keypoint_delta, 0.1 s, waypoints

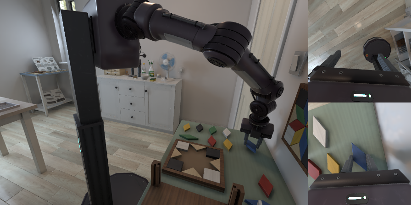R 450 408 581, 15 97 21, 83 0 -56, 37. L -147 198 1221, 0 100 0, 54 0 -84, 110. Base. Camera 442, 0 34 94, 100 -1 0

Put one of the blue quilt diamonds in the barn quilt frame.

R484471502494499496493499512 L499500500501500501501500501
